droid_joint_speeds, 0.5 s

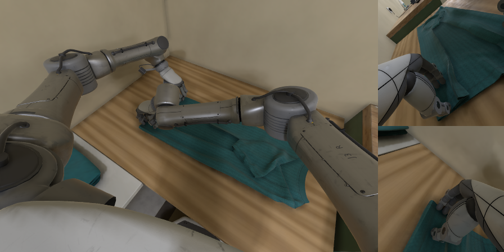R joints 81 -2 -92 81 55 -38 36, 478 345 20, 1 3 -100, 19 98 3, 40, tips 14 23 134, 25 79 135, 6 79 135, -11 78 132. L joints 59 53 -59 68 117 -76 -84, 671 308 20, 0 -2 -100, 20 98 -2, 41, tips 14 -22 134, 25 -79 135, 7 -79 135, -11 -79 131. Torso joints 699. Base. Head 20 53. Camera 125 29 589, 57 21 -80, 35 -94 0

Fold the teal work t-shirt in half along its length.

[-0.01, 0.02, 0.00, 0.04, -0.03, -0.01, 0.02, 0.98, 0.006, 0.045, -0.010, -0.002, -0.029, -0.005, 0.000, -0.021, -0.003, 0.000, -0.013, 0.000, -0.01, 0.01, 0.00, 0.05, -0.01, 0.02, 0.03, 0.96, 0.006, -0.044, -0.011, -0.002, 0.030, -0.006, 0.000, 0.022, -0.004, 0.000, 0.012, 0.000, 0.000, 0.000, 0.000, 0.000, 0.00, 0.00]
